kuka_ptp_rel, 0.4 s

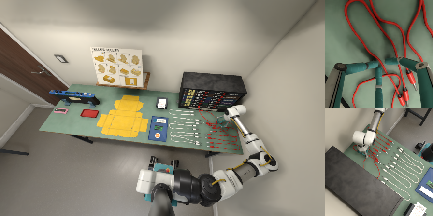R joints 70 66 -77 88 83 -80 -108, 585 -500 835, 4 5 -100, -63 78 1, 13, tips 0 -8 199, 18 11 199, -7 4 200. Torso joints 352. Base. Camera 76 0 1861, 50 9 -86, 16 -99 -1

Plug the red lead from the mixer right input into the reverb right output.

PTP_REL {A1 -0.08, A2 -0.14, A3 0.01, A4 -0.23, A5 -0.02, A6 0.06, A7 -0.10}
GRIP(13.1)
SET_thumb({thumb_x 0.0, thumb_y 2.0, thumb_z 0.0})
SET_index({index_x 0.0, index_y -0.5, index_z 1.2})
SET_middle({middle_x 1.6, middle_y -1.1, middle_z -0.1})
